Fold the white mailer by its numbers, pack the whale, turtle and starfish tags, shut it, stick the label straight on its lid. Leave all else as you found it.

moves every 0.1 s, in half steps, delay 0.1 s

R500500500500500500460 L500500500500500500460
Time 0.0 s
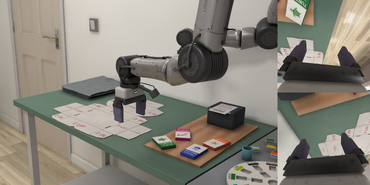C517 R548592607500600500430500429094e625538581 L492607529500600500430500429094e541545466

R504506486500508500460 L510494490500500500460
R508514462500520502460 L524486476500500500460
R518522434498532502500 L542478456
R526528412496542502460 L556472440500500500460
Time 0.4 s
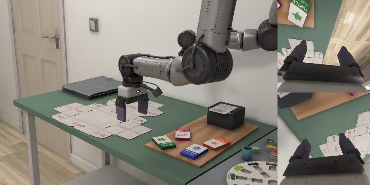C517 R550594600499600500421499439075e628540575 L497604525500600500430500429083e546545461

R532528402496550504460 L566470432500500500460
R536524400498554504460 L572470426500500500460
R540518404498554502460 L574476426500500500460
R544512408496554500460 L574484424500500500460
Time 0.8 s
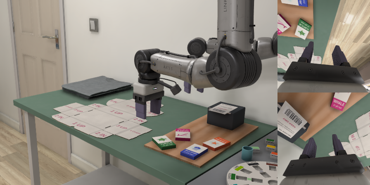C517 R558600579496600498404496474039e637545554 L512598509500600500430500429047e560543444

R548508412496554500461 L574492424498500500460
R550504418498554500500 L576496422498500500462
R552498424500554498500 L576500424
R556492428500554496500e544480406 L576500422
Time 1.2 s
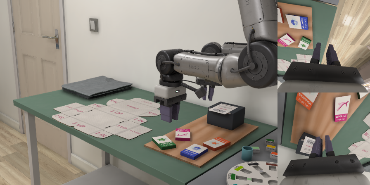C517 R569600561496600498401496515003e646544532 L528597493500600500430500429011e575536427

R558490436500552496500e544474412 L574500424
R558488444500550496500e538470414 L576500424
R552488454500542494500e530470426 L572502426
R544488464502534494500e524474442 L568502430
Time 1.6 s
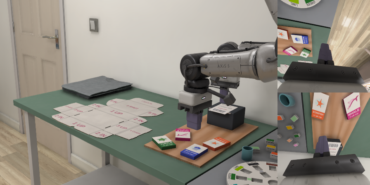C517 R581598548499600499413499549000e655538514 L544597476500600500430500429000e587523412

R528492480502522496500 L558500442
L548500452
L530500470
L512500488
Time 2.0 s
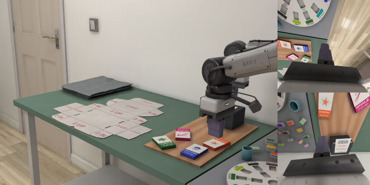C517 R585597545500600500418500558000e657535510 L555597466500600500430500429000e594513405

hold
hold
hold
B501500498
B504500493
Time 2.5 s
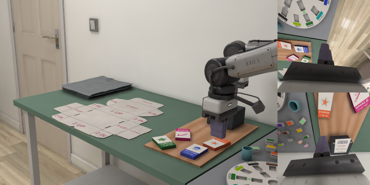C517 R585597546500600500418500557000e656535510 L555597466500600500430500429000e593513405

B509500486
B514500479
R498498502 B518500473
B522501466
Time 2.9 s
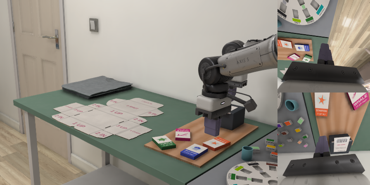C517 R584597550500600500422500562000e653535510 L549597472500600500426500433000e584513409

B527502459
B532503453
B537504448
B542506442
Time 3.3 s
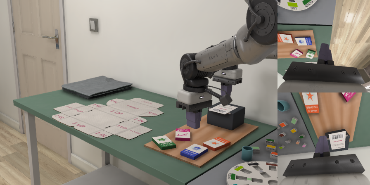C517 R581597561500600500431500572000e645535512 L537597488500600500417499444000e562513421

B547509437
B551513433
B554516429
B557520425
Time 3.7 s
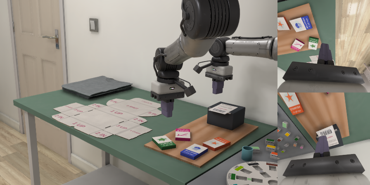C517 R575597576500600500447500585000e628535516 L517597514499600500408499462000e529513443

B559525422
B561530420
B561535418
B561539416
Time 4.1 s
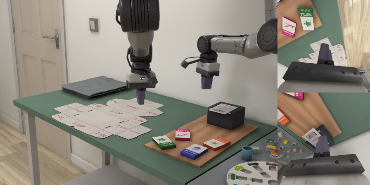C517 R567596594500600500469500595000e603535522 L496597548500600500401500485000e490513475

B559543415
B556548415
B553551415
B549553417
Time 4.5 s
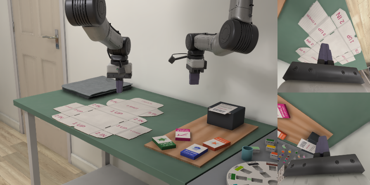C517 R556597610500600500494500600000e573535532 L475597584499600500401499511000e451513516

B543555418
B538555420
B534554423
B528553426
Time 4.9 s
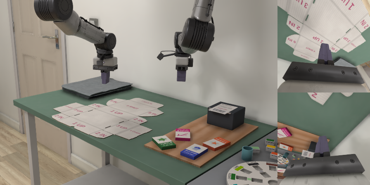C517 R544596623500600500518500598000e542535543 L459597617499600500406499534000e420513556

B523551429
B519548434
B515544439
B511540444
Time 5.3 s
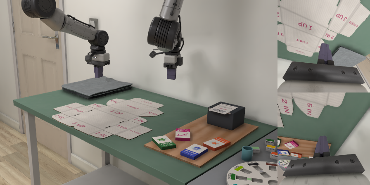C517 R534596631500600500538500593000e515535552 L450597642499600500415499553000e399513590

B508536448
B506531454
B504526461
B502522467
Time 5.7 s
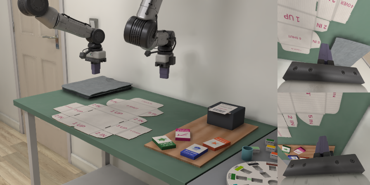C517 R527596634500600500550500586000e497535559 L445597657500600500423499564000e387513613

B502517474
B501512480
B500508487
hold
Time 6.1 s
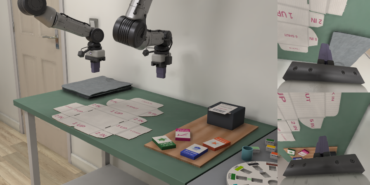C517 R524597635500600500556500583000e490535562 L444597663500600500428500569000e383513623

hold
hold
hold
hold
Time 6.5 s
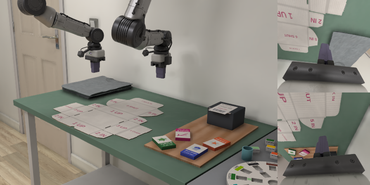C517 R524597635500600500556500583000e490535562 L444597663500600500428500569000e383513623

hold
hold
R500504500 L500504500
R500514500e500514500 L500514500e500514500
R500530500e500532500 L500530500e500530500
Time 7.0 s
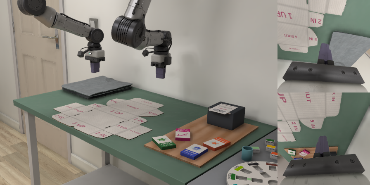C517 R524598635500600500556500583000e490536562 L444598663500600500428500569000e383514623

R500538500e500540500 L500538500e498540500
R500532500e500534500 L500532500e498534500
R500516500e500520500 L500516500e500518498
hold
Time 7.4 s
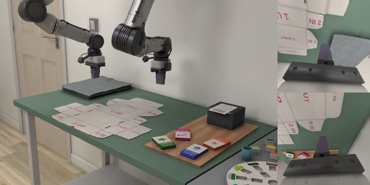C517 R524604635500600500556500583000e490543562 L444604663500600500428500569000e383521623

hold
R500502500
hold
hold
R492502488500488500500 L492504492
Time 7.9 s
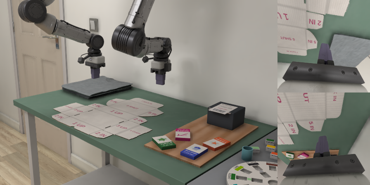C517 R524604635500600500556500583000e490543562 L444604663500600500428500569000e383521623

R480508468500474500500 L484508484
R466514444500464500500 L470514470
R458518430500462500500 L464518462
R450520420500462500500e514466414 L456520456
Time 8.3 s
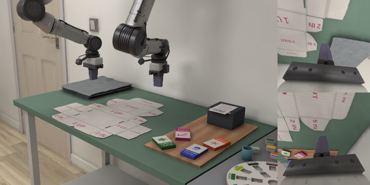C517 R519606627500600500538500593000e492540550 L439607658500600500428500569000e381516620

R446520414500462500500e518462414 L454520454500498500500
R448520412500462500500e518458418 L454520454
R448520414500464500500e518456426 L456520454
R446522414500464500500e520458434 L454520454
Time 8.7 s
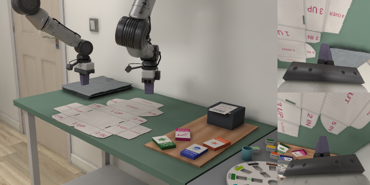C517 R508611608500600500510500599000e496531532 L430611648500600500427499568000e378509617

R446522414500462502500 L454520454
R446520414500462502500 L454522456
R448520414500464500500 L454522454e488480498
R446522414500462500500 L454520454e474486522
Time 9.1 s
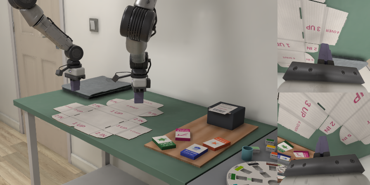C517 R496615589500600500482500598000e500522521 L420616639500600500427499568000e376504614

R446522416500462500500 L454520456e464492540
R446520414500462500500 L454520456e470496538
R448520414500464500500 L454520454498498500500e480496526
R450520416500464500500 L456520454e488498516
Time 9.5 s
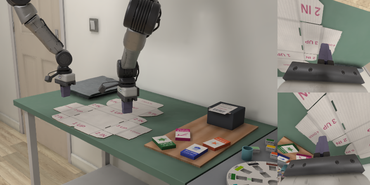C517 R484620570500600500455500589000e502516514 L410620629500600500427499568000e370503621

R452520422500462500500 L460520460e494500510
R458516434500462500500 L466516466e498500504
R466512448500464502500 L472512472
R480508468500474502500 L484508484e500500498
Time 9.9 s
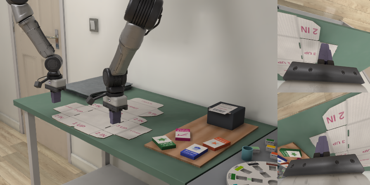C517 R475624555500600500432500573000e503513512 L402624620500600500426500568000e369503622

L494502494e498500502
Le498500504
hold
L500502500
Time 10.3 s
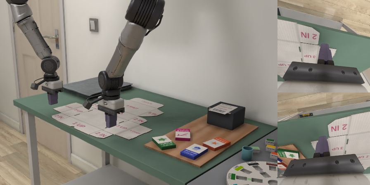C517 R473625552500600500426499568000e504514512 L400624619500600500426500568000e369503622

R500510500 L500510500
R500524500 L500524500
R500536500 L500536500
R498542500 L500542500
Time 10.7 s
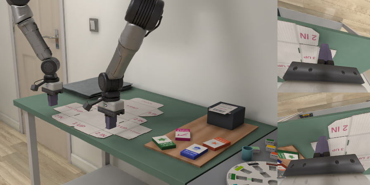C517 R473628552500600500426500568000e503516515 L400628619500600500426500568000e371507622

R498536500 L500536498
R498528500 L500528500
R498524500 L500524500
R500524500e500518516 L500524500
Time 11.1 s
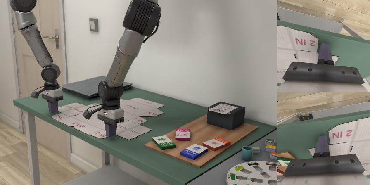C517 R473635552500600500426500568000e501520519 L400636619500600500426500568000e376512622

R500518500e502514512 L502518498
R500500500 L498502498500500500510
L500504502500500500505
L500500500
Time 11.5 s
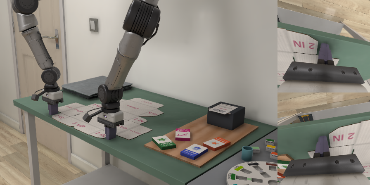C517 R473637552500600500426500568000e501521519 L400637618500600500426500568000e376513622

hold
hold
R500502500 L498502502
R500504500 L500504500
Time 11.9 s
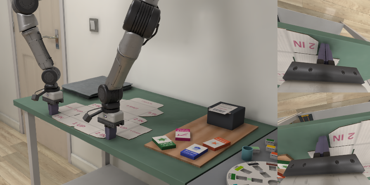C517 R473637552500600500426500568000e501521519 L400637618500600500426500568000e376513622

R500506500 L500506500
L500508500
hold
R500508500
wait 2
R492504506 L506504494
R486500514 L514502488
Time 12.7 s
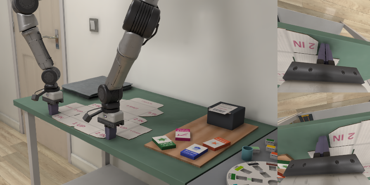C517 R473637552500600500426500568000e501521520 L400637618500600500426500568000e376513622

R482500518 L518500486
R488498512 L512500490
R490494510 L510496492
R490488510502500502500 L510488492
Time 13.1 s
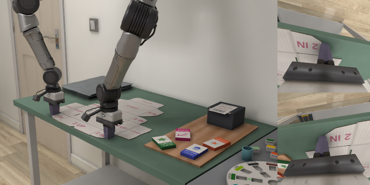C517 R471637553501600499426501567000e499522520 L402637617499600501427499568000e378513620

R488478510 L510478490
R486470512 L512472488
R484466514 L514468484
R484468514 L514470484
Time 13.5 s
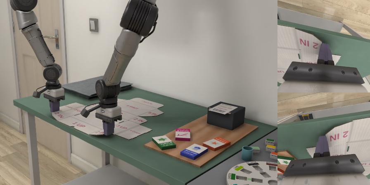C517 R470631554501600499426501567000e499518517 L403631616499600501427498568000e375508618

R494492506 L506494494
R504520496 L496522504
R510536492 L492536508
R508536494 L494536506
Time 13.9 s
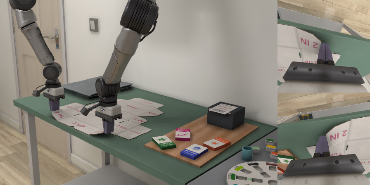C517 R471634553500600500426500567000e500519518 L402634617499600500426499568000e376510620

R500522502 L502522500
R492504508 L508504492
R488482510 L510482488
R484464512 L514466486
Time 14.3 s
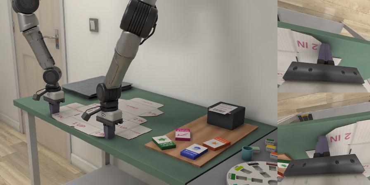C517 R471635554500600500426501568000e499520519 L402635617499600500426499568000e377511619

R480454516 L518456482
R474452524e494482486 L526454476
R466458532 L534456468e496472480
R458464538 L540464462e496482490
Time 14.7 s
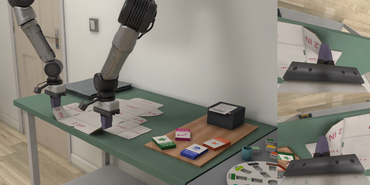C517 R467625557501600499426501568000e497516516 L406625613499600500426499568000e374504616

R452476544 L546478456e506496490
R454486544 L548486458e516502480
R456496542 L548496458e528506472
R456508540 L544508458e534512472
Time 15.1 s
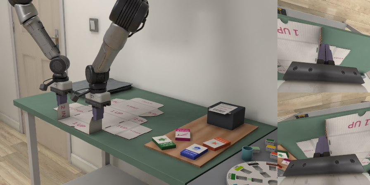C517 R457622566500600500426500568000e490517520 L416622604500600500426500568000e378504611

R460522538506500506500 L540522464494500494500
R464532534510500512500 L536534468490500488500
R472540526512500514500 L528540476488500486500
R482542518512500512500 L518542482488500486500
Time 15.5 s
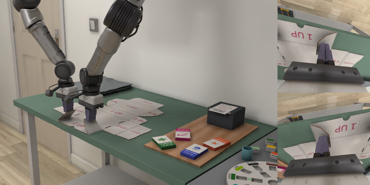C517 R449628574493600506427491567000e486522527 L424628597506600494427509567000e383511611

R492534508508500508500 L508536492492500492500
R496526502 L504526496
R500520500 L502518498
R500514500 L500514500
